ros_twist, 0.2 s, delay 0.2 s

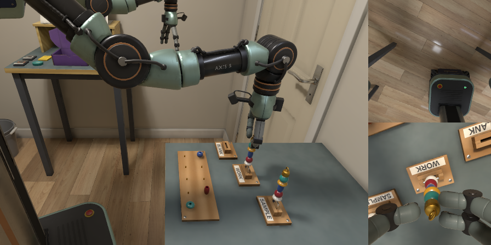R 576 -463 127, 0 0 -100, 63 77 0, 17, tips 0 -18 129, 12 16 131, -12 16 131. L 657 237 208, 0 0 -100, 0 -100 0, 126, tips 0 75 145, 12 -74 147, -12 -74 147. Base. Camera 154 -836 502, 42 74 -52, 88 -46 4

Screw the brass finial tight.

right_twist: {linear: {x: 0.002, y: 0.002, z: 0.003}, angular: {x: 0.01, y: 0.00, z: 2.04}}
right_gripper: {position: 0.017}
right_thumb: {thumb_x: 0.000, thumb_y: 0.000, thumb_z: 0.000}
right_index: {index_x: 0.000, index_y: 0.000, index_z: 0.000}
right_middle: {middle_x: 0.000, middle_y: 0.000, middle_z: 0.000}
left_twist: {linear: {x: 0.000, y: 0.000, z: 0.000}, angular: {x: 0.00, y: 0.00, z: 0.00}}
left_gripper: {position: 0.126}
left_thumb: {thumb_x: 0.000, thumb_y: 0.000, thumb_z: 0.000}
left_index: {index_x: 0.000, index_y: 0.000, index_z: 0.000}
left_middle: {middle_x: 0.000, middle_y: 0.000, middle_z: 0.000}
cmd_vel: {linear: {x: 0.000, y: 0.000}, angular: {z: 0.00}}
